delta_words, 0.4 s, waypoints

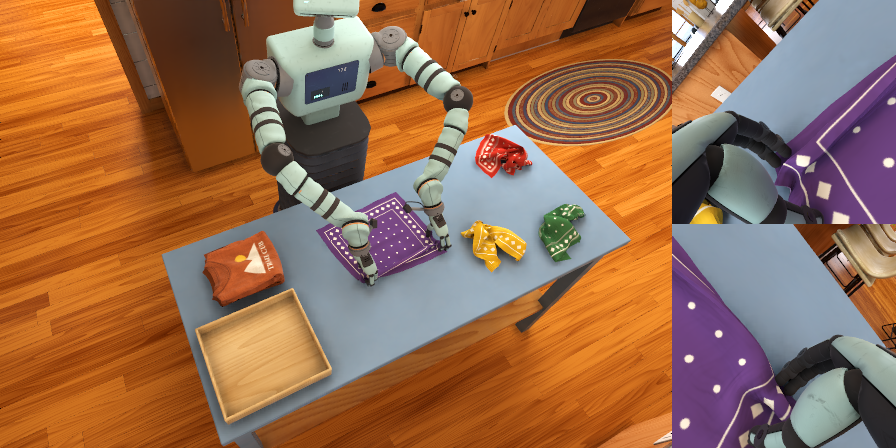R 127 1240 668, -10 98 17, 50 20 -84, 40, tips 13 13 105, 18 66 105, 4 66 105. L 363 1245 791, 1 100 0, -58 1 82, 52, tips 13 -7 105, 18 -71 105, 3 -72 105. Base. Camera 2098, 2 82 57, 100 -3 0

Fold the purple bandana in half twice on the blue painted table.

R left 1 down 3 tipaway 0t500500500i500501500m499500500 L right 3 down 3 near 3 ccw 1 open 14t500509499i500493500m501490500 B500500500
